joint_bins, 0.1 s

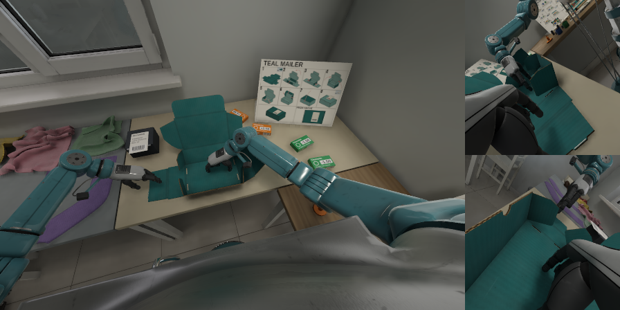R joints 36 12 -42 75 57 -67 -52, 459 -29 16, 1 1 -100, 14 99 1, 53, tips 16 0 124, 15 91 125, 6 44 68. L joints 31 40 -31 76 92 -77 -84, 439 254 47, 0 -14 -99, 0 99 -14, 49, tips 15 -3 124, 15 -91 126, 7 -44 74. Torso joints 352. Base. Head -13 56. Camera 121 -16 616, 55 -12 -82, -22 -98 0

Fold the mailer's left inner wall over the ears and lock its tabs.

128 128 128 127 128 128 128 100 128 126 128 128 130 128 128 128 128 128 128 128 127 128 128 127 126 128 127 127 127 131 126 128 128 128 128 128 128 128 128 128
